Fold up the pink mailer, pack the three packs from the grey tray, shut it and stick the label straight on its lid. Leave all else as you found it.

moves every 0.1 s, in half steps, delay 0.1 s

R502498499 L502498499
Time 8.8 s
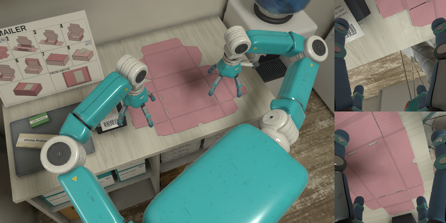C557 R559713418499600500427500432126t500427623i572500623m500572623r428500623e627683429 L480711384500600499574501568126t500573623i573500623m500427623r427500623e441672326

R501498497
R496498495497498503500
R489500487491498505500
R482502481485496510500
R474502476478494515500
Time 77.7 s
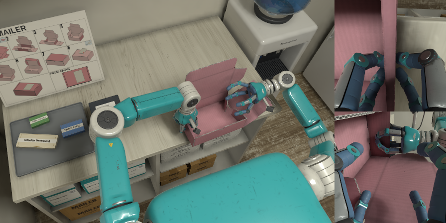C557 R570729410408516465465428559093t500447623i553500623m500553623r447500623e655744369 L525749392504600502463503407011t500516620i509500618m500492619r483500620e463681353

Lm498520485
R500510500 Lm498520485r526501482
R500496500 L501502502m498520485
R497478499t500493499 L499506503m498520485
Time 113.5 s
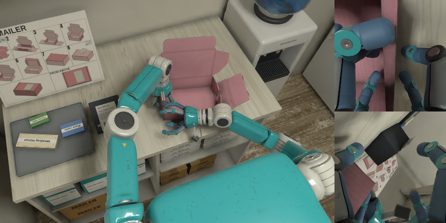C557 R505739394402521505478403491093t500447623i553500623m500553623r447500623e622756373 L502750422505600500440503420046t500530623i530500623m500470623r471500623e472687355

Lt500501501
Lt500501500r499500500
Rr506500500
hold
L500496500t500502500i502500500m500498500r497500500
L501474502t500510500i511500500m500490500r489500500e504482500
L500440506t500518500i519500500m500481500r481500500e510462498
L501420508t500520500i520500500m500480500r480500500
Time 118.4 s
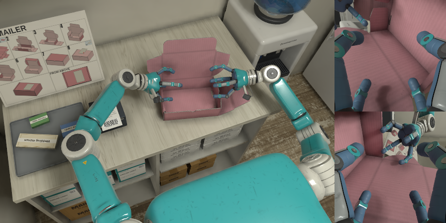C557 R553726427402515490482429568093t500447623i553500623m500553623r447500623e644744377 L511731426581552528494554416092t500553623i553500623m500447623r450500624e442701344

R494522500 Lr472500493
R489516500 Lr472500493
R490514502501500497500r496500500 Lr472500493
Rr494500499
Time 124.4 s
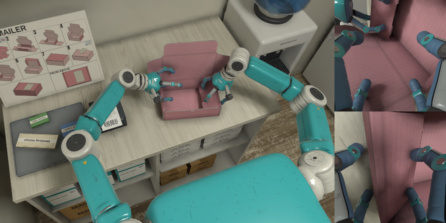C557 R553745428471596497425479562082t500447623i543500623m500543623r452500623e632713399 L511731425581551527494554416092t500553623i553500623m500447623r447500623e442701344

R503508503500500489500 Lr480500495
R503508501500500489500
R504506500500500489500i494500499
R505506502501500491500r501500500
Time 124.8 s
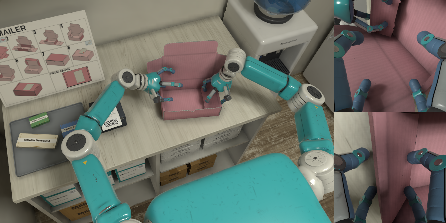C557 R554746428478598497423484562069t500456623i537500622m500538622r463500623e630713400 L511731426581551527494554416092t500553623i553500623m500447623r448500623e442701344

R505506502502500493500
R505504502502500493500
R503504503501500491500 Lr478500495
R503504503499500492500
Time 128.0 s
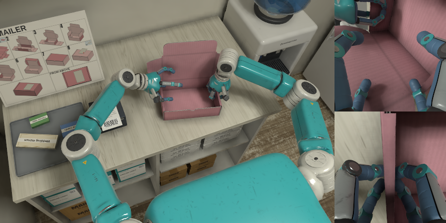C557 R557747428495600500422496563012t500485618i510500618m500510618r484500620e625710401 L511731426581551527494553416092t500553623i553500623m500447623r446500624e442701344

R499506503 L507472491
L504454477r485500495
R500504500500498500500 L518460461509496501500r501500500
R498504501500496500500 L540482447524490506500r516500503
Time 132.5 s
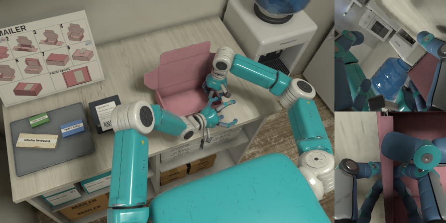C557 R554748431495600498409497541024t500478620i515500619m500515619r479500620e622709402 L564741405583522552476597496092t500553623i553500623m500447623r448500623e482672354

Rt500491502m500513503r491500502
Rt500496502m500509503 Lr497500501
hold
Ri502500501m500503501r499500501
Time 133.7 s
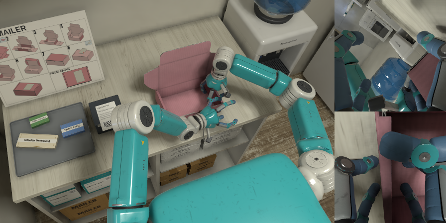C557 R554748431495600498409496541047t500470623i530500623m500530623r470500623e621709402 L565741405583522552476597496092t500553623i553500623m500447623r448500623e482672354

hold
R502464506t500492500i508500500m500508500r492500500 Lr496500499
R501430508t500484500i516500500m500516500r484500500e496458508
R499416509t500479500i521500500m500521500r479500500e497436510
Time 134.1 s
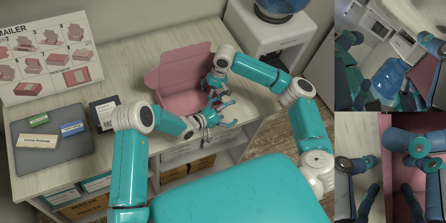C557 R554741431495600498409496541060t500463623i536500624m500536623r464500623e621704403 L565741405583522552476597496092t500553623i553500623m500447623r447500623e482672354

R499424509500500504500e505432507 Lr496500500
R493442505491504527500m500510500e528456500
R486462497480508550500 L499520498489500500500r496500501
R483474494476510560500
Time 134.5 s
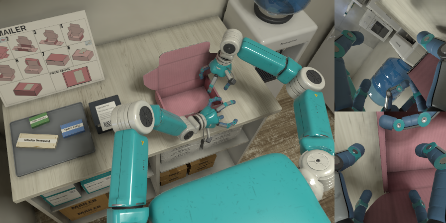C557 R552728431476597492412482545091t500448623i552500623m500552623r448500623e626696403 L565741405583522551476597497092t500553623i553500623m500447623r447500622e482672354

R481476494476510562500e547560482
R482478496476512562500i501500500
R483486496476516562500
R489502500476524560500
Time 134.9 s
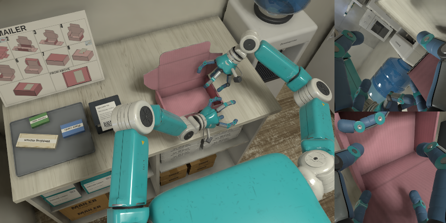C557 R547723429434573481433454558092t500448623i552500623m500553623r448500623e636710399 L565741405583522552476597497092t500553623i553500623m500447623r447500623e482672354

R495518504477528552500
R497526503484518532500 Lr497500501
R496530501 L497518499
R496530501 L497512499
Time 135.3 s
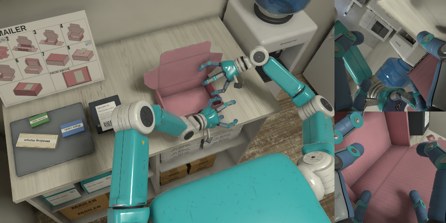C557 R545727430416551483454447571092t500447623i553500623m500553623r448500623e642722393 L565741405583522552476597497092t500553623i553500623m500447623r447500623e482672354

R498530501 L499508498
R500524500r497500500 L499506498
R500520496497500499500r493500500
Rr491500500 Lr499500500
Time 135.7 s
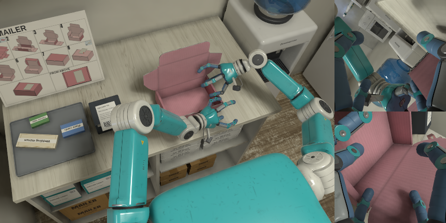C557 R545729431415551485454445570092t500447623i553500623m500553623r454500624e642723392 L564740404583523551476597494092t500553623i553500623m500447623r445500624e482671354

Rr489500499 Lr500500499
Rr488500499 L500508500
R499518498491500499500r487500499 Lr501500500
R499520498489502498500r486500498 L499504498r501500500
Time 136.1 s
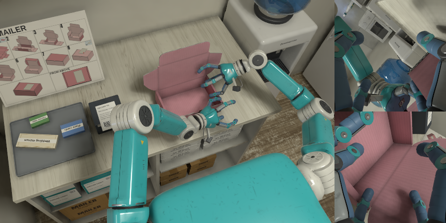C557 R545729430415551485455445570092t500447623i553500623m500553623r454500624e642723392 L565740404583523551476597494092t500553623i553500623m500447623r445500623e482671354

Rr484500498 L499484498
R499522498490502497500r483500498 L493462498494496500500r502500500e498456488
Rr481500498 L464452484487478505500r502500500e501418474
R499522496491500499500r480500497 L429458469477460513500e505390457
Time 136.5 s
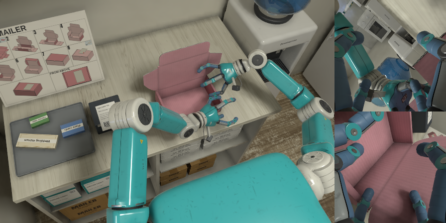C557 R545729431416552486455446572092t500447623i553500623m500553623r454500624e642723392 L561734403579527555475596487092t500553623i553500623m500447623r446500623e482662351

Rr478500497 L412460477463464516500
Rr477500497 L414456494449476513500
Rr477500496 L415454502441482509500
Rr477500496 L417454501440486510500
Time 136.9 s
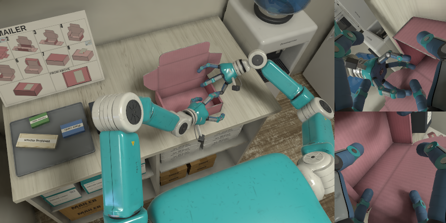C557 R545729430415551486455446572092t500447623i553500623m500553623r452500624e642723392 L542726399562554556473582450092t500553623i553500623m500447623r447500623e471642340

R502524499r476500495 L415458502441486514500
Rr476500495 L408468500445486519500e410510472
Rr475500495 L398488491452490531500
Rr475500495 L382514487459492545500
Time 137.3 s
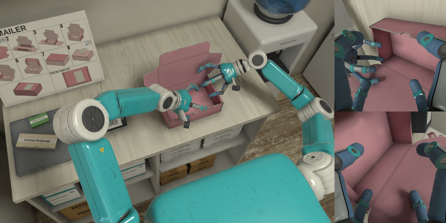C557 R545729430415551486455446572092t500447623i553500623m500553623r451500624e642723392 L521720398548581534470552420092t500553623i553500623m500447623r447500623e453642333

Rr474500494 L387522478463498550500
Rr474500494 L389524478464498552500
Rr474500494 L385526479462498553500
Rr473500493 L394524480464498548500
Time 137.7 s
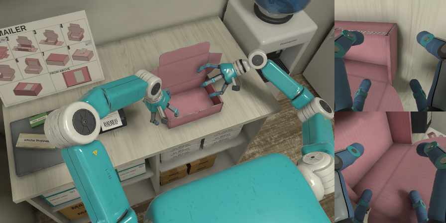C557 R545729430415551486455446572092t500447623i553500623m500553623r450500624e642723392 L495725392513599510460515409092t500553623i553500623m500447623r447500623e453641332

L436516488477500530500
Rr473500493 L479506495492500512500
Rr473500493
Rr473500493
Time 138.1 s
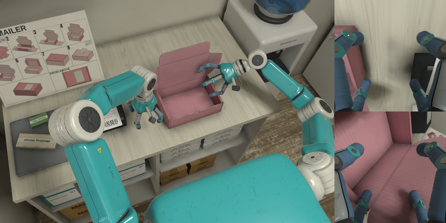C557 R545728430415551486455446572092t500447623i553500623m500553623r449500623e642723392 L486727389500600500460500408092t500553623i553500623m500447623r447500623e455641333

Rr473500493 L501500504
Rr472500493
R496518500
R485500495r472500492
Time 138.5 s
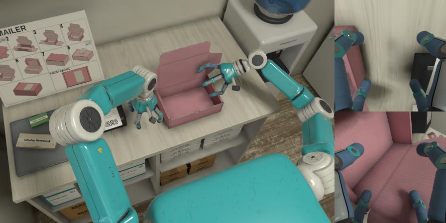C557 R544728430416552486455447572092t500447623i553500623m500553623r447500624e642723392 L486727389500600500460500408092t500553623i553500623m500447623r447500623e455641333

R483482496
R489464500r480500493
R507456485500498500500r493500497
R528462462511498496500r515500505
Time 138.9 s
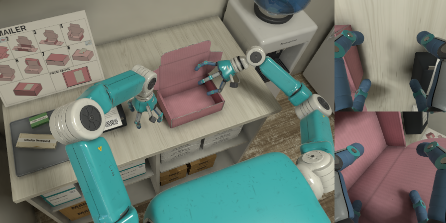C557 R543722429416552484454449573092t500448623i553500623m500553623r423500617e641720394 L486728390500600500460500408092t500553623i553500623m500447623r447500623e455641333

R542474446516498492500r522500506
R543478443518498491500r521500505e562472477
R533484456514498493500
R515492477r506500501
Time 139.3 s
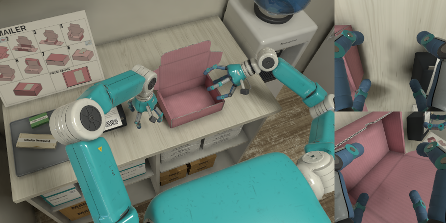C557 R551718418419558490451443566092t500447623i553500623m500553623r444500623e652715390 L486727390500600500460500408092t500553623i553500623m500447623r447500623e455641333

R504498494
hold
hold
hold
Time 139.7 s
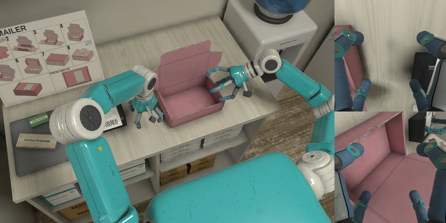C557 R551718417420559490450443565092t500447623i553500623m500553623r447500623e653715390 L486728390500600500460500408092t500553623i553500623m500447623r447500623e455641333

hold
R500496496
hold
hold
hold
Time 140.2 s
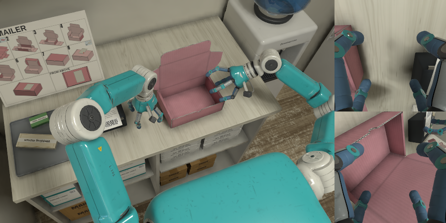C557 R551717417420559490450443565092t500447623i553500623m500553623r447500623e653714390 L486728390500600500460500408092t500553623i553500623m500447623r447500623e455641333

B501500499
B506500489
B513500472
B520499458
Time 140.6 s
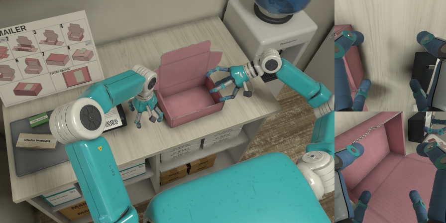C557 R553717418420559492452443566092t500447623i553500623m500553623r447500623e655714389 L487727392500600500458500409092t500553623i553500623m500447623r447500623e455641339

R503500501 L503500503 B522498454
R503498501 B518497465
B510495487
R498494494 L497494493
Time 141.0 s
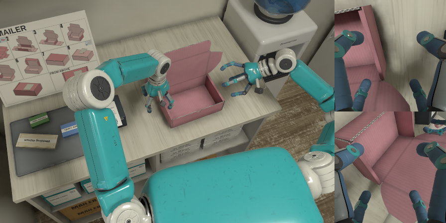C557 R566718425419559502460443572092t500447623i553500623m500553623r447500623e662714383 L498728408500600499447500415092t500553623i553500623m500447623r447500623e458641356

hold
R499498496
hold
hold
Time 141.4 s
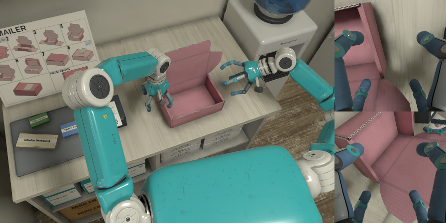C557 R565718425419559501460443572092t500447623i553500623m500553623r447500623e661714384 L496728407500600500448500415092t500553623i553500623m500447623r447500623e457641355

hold
hold
hold
L452502473500504500500t500502500i503500500m500497500r498500500 B500500500
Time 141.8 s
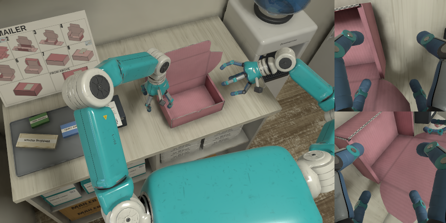C557 R564718425419559501460443572092t500447623i553500623m500553623r447500623e661714384 L496728407500600500448500415092t500553623i553500623m500447623r447500623e457641355

L401508447500508500500t500506500i506500500m500494500r494500500
L379508441502508499500e393502442
L379508451501508502500r496500500
L377506463499510503500e401526437
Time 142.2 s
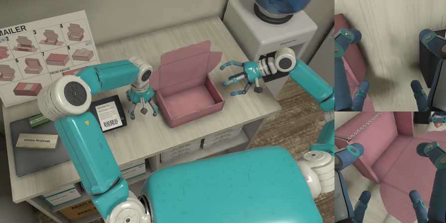C557 R564717425419559501460443571092t500447623i553500623m500553623r447500623e661714384 L476730397501600500443501418102t500558623i558500623m500442623r442500623e437641343

L373504469501510502500e406534433
L371502469500510500500e411542429
L372500471498510501500e425542430
L372502473499510503500e441536433
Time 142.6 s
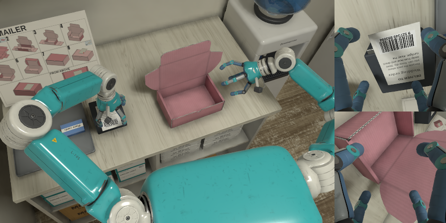C557 R564718425419559501460443571092t500447623i553500623m500553623r447500623e661714384 L449731390501600500437501422104t500559623i558500623m500442623r441500623e418650328

L372502473501510502500
L372502471501508502500
L372502471501508502500
L372502471501510502500
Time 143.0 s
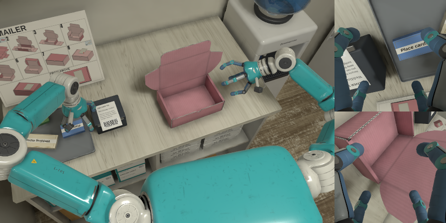C557 R564718425419559501460443571092t500447623i553500623m500553623r447500623e661714384 L421732384500600500432500427104t500559623i558500623m500442623r441500623e408657314

L374504472500510500500
L388516474498506501500
L403528475499504503500
L411534478501502502500
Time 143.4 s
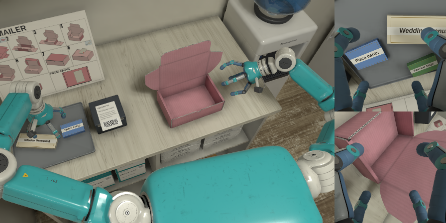C557 R564718425419559501460443571092t500447623i553500623m500553623r447500623e661714384 L395735378501600500428500431104t500559623i558500623m500442623r441500623e405663309

L419534479
L452522486
L485506495
hold
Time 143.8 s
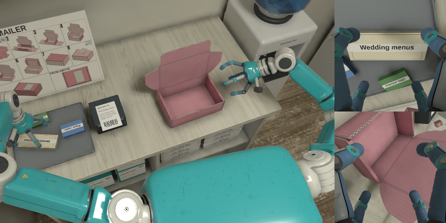C557 R564718425419559501460443572092t500447623i553500623m500553623r447500623e661714384 L381741375500600500427500432104t500559623i558500623m500442623r441500623e404666309

hold
hold
hold
L501496497
hold
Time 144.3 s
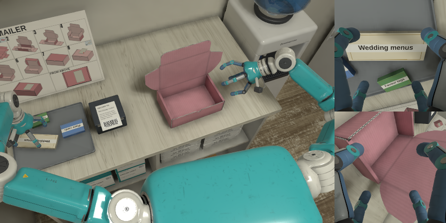C557 R564718425419559501460443572092t500447623i553500623m500553623r447500623e661714384 L381741375500600500427500432104t500559623i558500623m500442623r441500623e404666309

hold
hold
L510530498
L519558499
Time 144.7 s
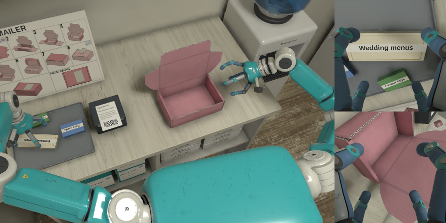C557 R564718425419559501460443572092t500447623i553500623m500553623r447500623e661714384 L381742375500600500427500431104t500559623i558500623m500442623r441500623e404666309

L515554499
L506534498
L504524499
L501520497
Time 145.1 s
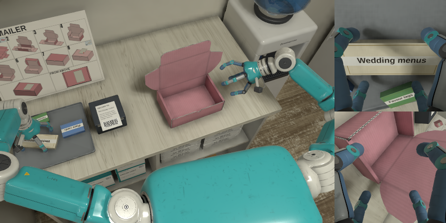C557 R564718425419559501460443572092t500447623i553500623m500553623r447500623e661714384 L384753374500600500427500431104t500559623i558500623m500442623r441500623e403669311

L500510500
L499504498
hold
hold
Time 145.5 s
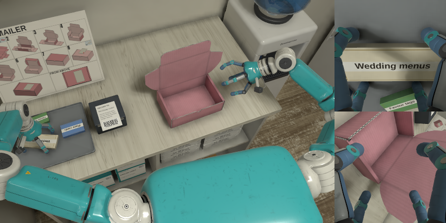C557 R564718425419559501460443571092t500447623i553500623m500553623r447500623e661714384 L384755375500600500427500432104t500559623i559500623m500442623r441500623e403670312

L501498497t500489500i490500501m500509500r509500500
L501496497t500485500i486500501m500512500r512500500
L499496498m500512500r512500500
Lt500494500i488500500m500512500r512500500
